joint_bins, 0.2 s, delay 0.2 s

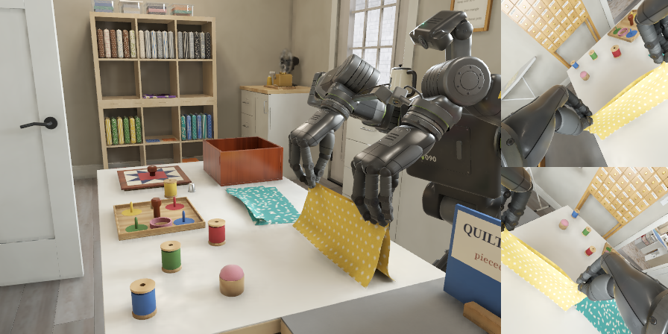R joints 123 -3 -89 59 70 -84 67, 662 74 106, 0 0 -100, 100 -9 0, 0, tips 15 42 124, 23 52 126, 3 48 125, -12 47 122, -28 49 110. L joints 114 42 -76 73 80 -74 16, 695 261 106, 1 0 -100, -97 26 -1, 0, tips 17 -39 125, 22 -52 126, 8 -49 125, -12 -47 122, -28 -49 110. Torso joints 117. Base. Camera 1148 654 328, -49 -83 -25, -86 51 0

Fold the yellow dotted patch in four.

133 133 131 158 131 117 150 1 128 128 128 128 128 128 128 128 128 128 128 128 128 128 128 130 148 130 162 131 122 142 0 128 128 128 128 128 128 128 128 128 128 128 128 128 128 128 127 128 128 128
